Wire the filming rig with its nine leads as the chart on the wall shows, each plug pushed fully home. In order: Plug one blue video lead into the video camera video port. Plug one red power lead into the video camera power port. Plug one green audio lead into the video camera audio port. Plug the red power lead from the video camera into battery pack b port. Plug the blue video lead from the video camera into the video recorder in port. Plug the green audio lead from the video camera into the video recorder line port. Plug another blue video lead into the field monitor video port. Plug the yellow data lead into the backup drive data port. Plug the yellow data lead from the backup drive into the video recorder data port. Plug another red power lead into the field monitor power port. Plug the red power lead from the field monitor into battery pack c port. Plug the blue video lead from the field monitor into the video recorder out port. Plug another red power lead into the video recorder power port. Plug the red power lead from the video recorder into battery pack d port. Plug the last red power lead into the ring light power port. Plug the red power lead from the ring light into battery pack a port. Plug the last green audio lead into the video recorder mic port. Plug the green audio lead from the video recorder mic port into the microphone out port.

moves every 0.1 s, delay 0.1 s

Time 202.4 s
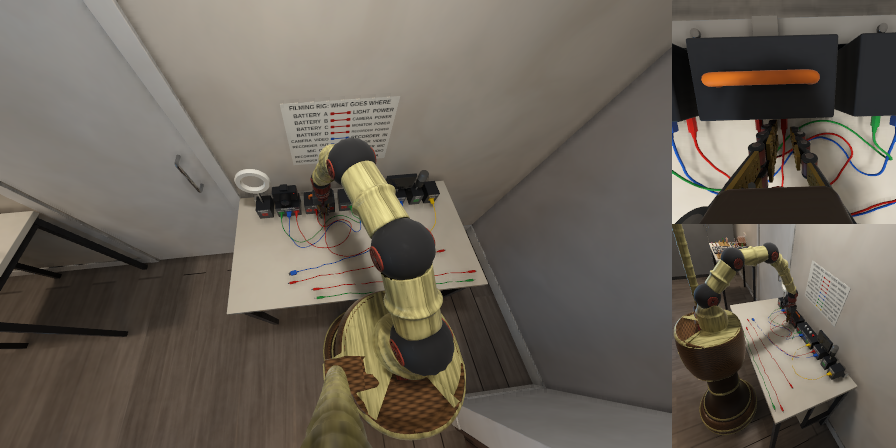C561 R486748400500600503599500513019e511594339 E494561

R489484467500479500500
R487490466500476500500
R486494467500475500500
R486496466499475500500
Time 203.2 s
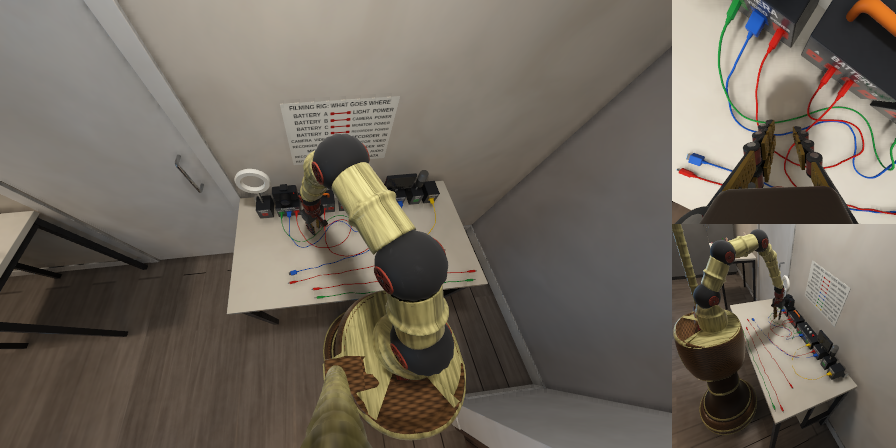C561 R475741374498600502571499570028e504581326 E494561

R486498467500476500500
R487499465500475500500
R487498466499475500500
R486498466499475500500
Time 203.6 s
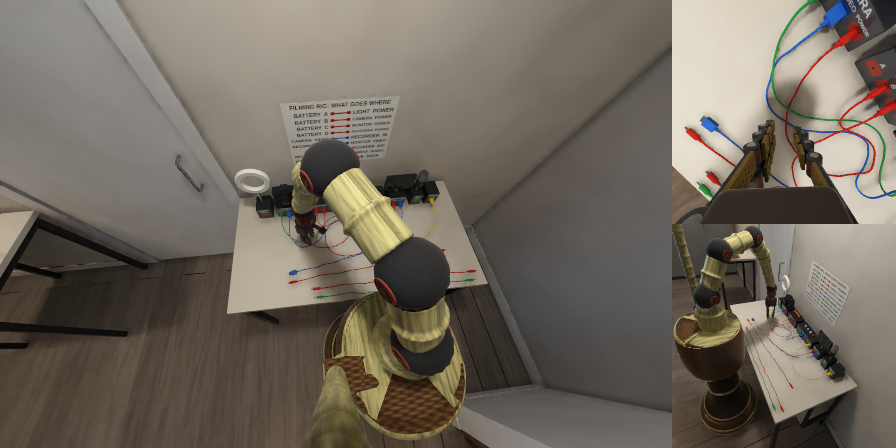C561 R469741360498600502541499591028e499579319 E494561

R486498466499475500500
R486498466500475500500
R486498467500475501500
R487499466499476501500
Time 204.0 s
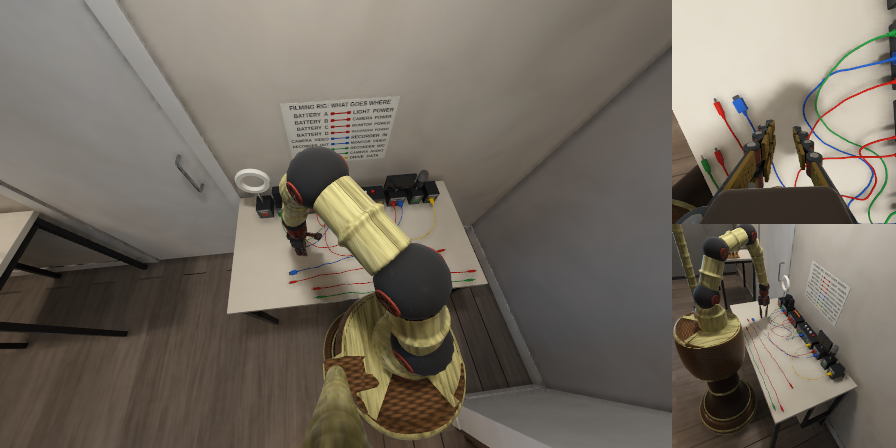C561 R462741346499600501506499600028e494577312 E494561

R487504466499479500500
R487510467499484500500
R490514474499491500500
R493514482
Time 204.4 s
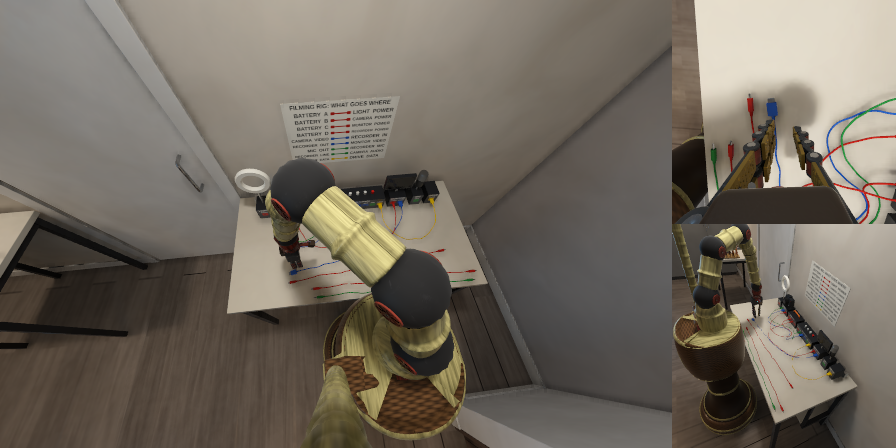C561 R456743333499600500475500597028e488577306 E494561

R498511491500499501500
R500506496
hold
hold
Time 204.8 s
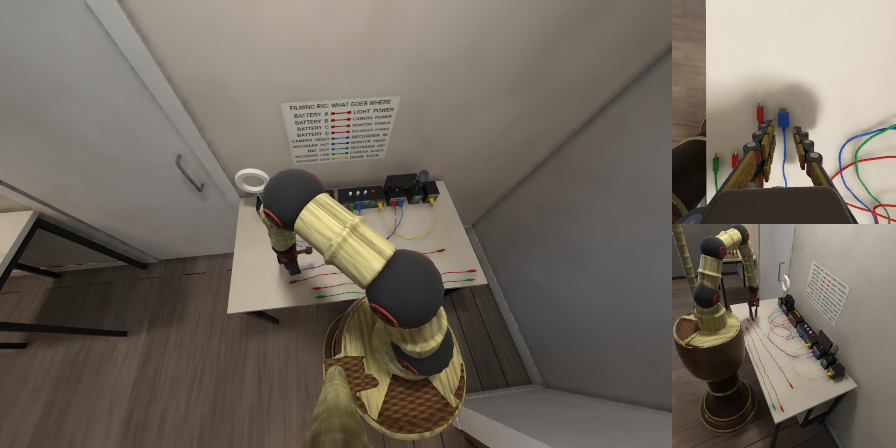C561 R455749328498600500472500596028e485581305 E494561

hold
hold
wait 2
R502503500
R502509500
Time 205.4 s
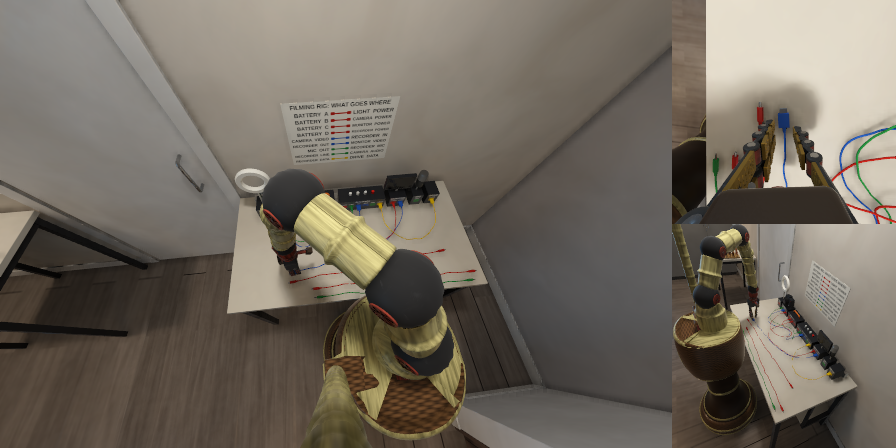C561 R454749328498600499472500596028e484581305 E494561

R502515500
R501516500500499500500
R503514499
R502509499
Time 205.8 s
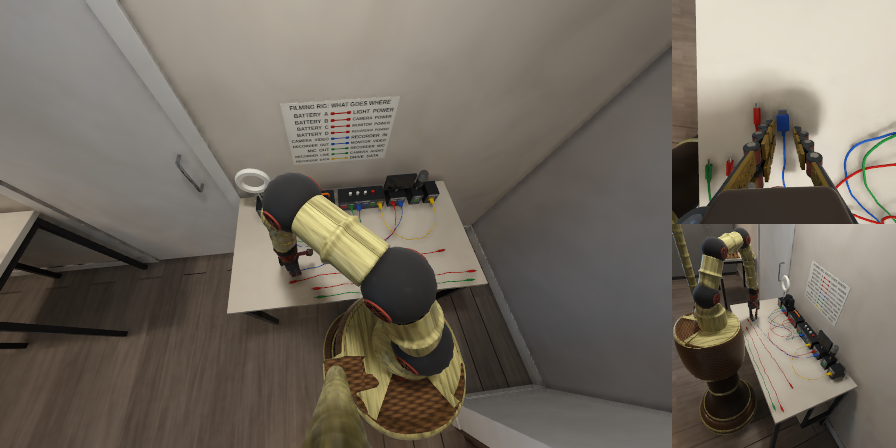C561 R455755328498600499472500596028e482586307 E494561

R502504499
hold
hold
R501499499500500500471
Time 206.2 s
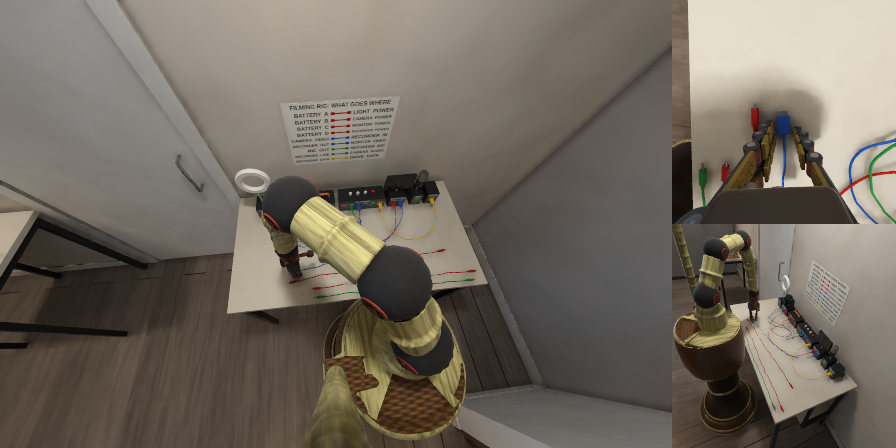C561 R455758328498600499471500596028e482589308 E494561

hold
hold
hold
hold
hold
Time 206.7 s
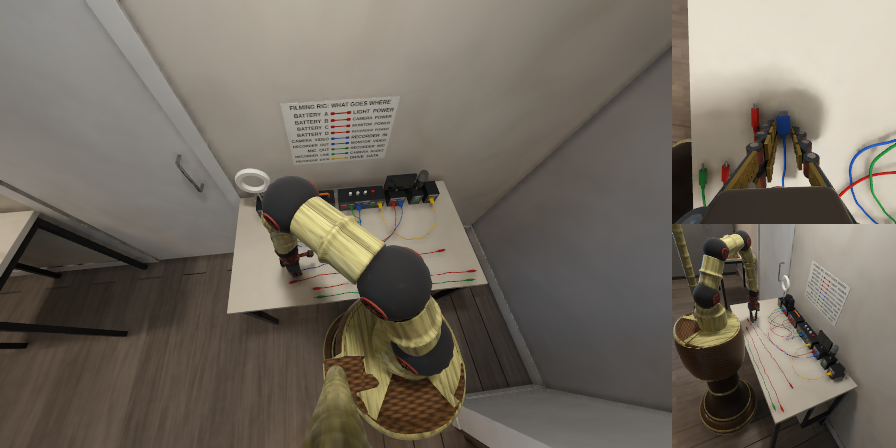C561 R455758328499600499471501596021e482589308 E494561

hold
hold
hold
hold
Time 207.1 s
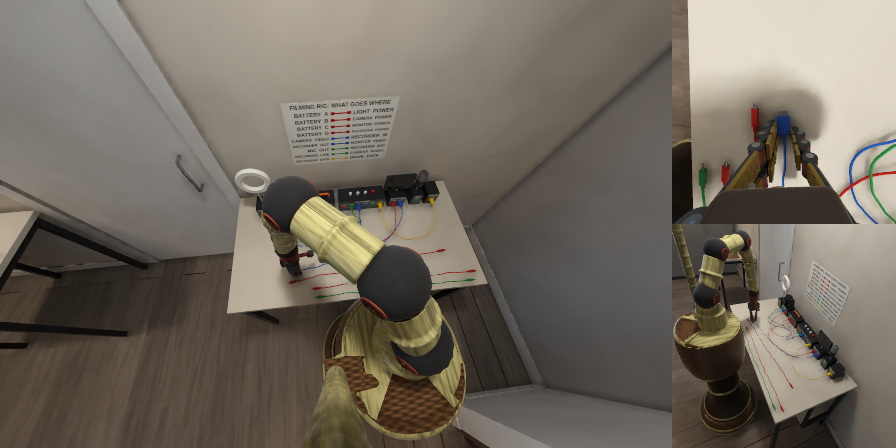C561 R455758328499600499471501596020e482589308 E494561

R500491499
R502483500
R507471505500504500500
R516465511500509500500
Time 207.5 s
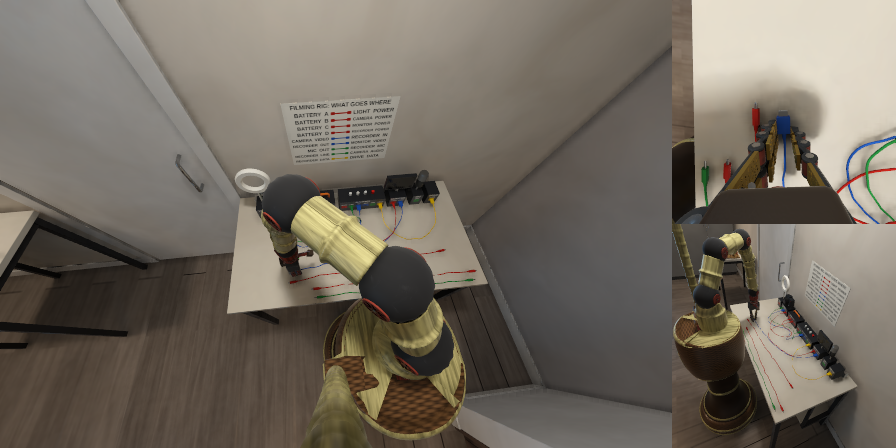C561 R455755328498600499471500596020e483586307 E494561

R528469522500516500500
R540479530500522500500
R545487535500525500500
R545491535500526500500
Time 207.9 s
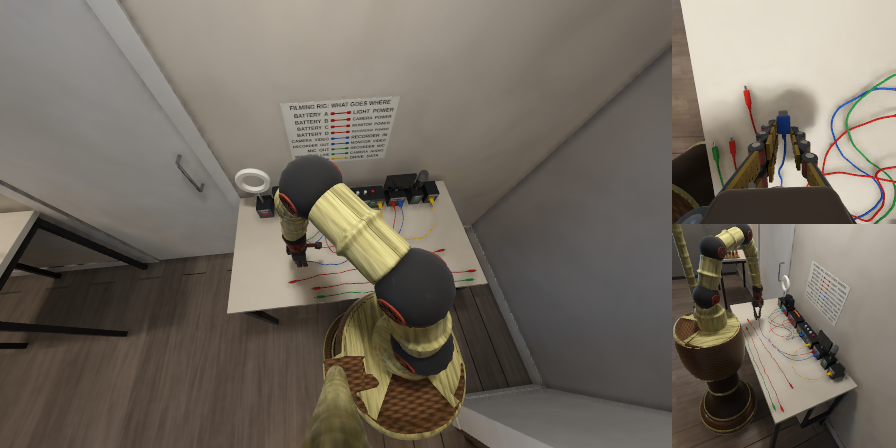C561 R466743337497600500492500600020e494576310 E494561

R545495535500526499500
R545497534501526499500
R545498534501526499500
R546498534501526499500
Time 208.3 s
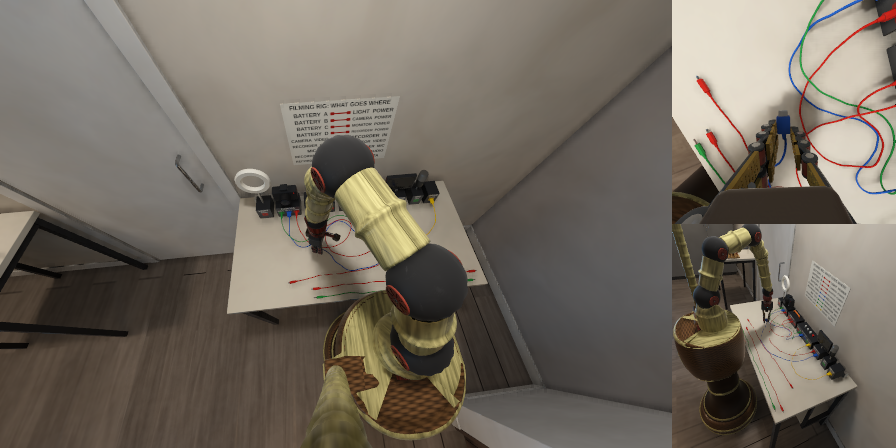C561 R484741351497600500530501596020e507574318 E494561

R546499535500526499500
R546499535500527499500
R545499535501527499500
R545499535501526499500
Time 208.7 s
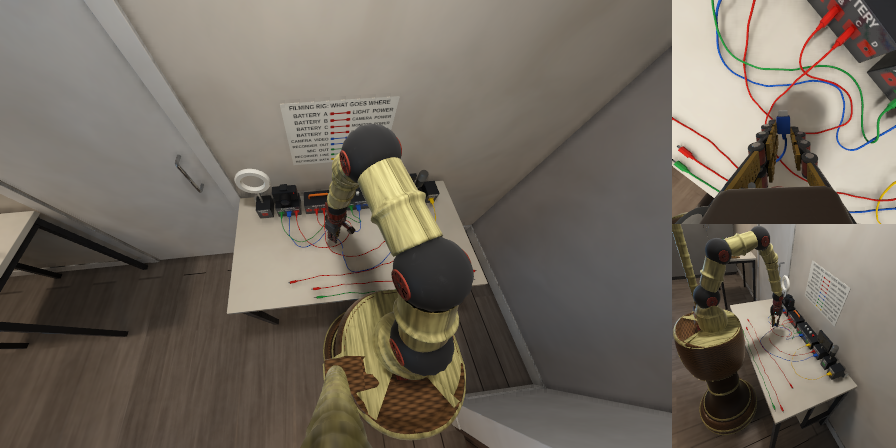C561 R502741366497600501563501578020e519576326 E494561

R545500535501526499500
R546499536501526499500
R546500535501526499500
R545501534501525500500
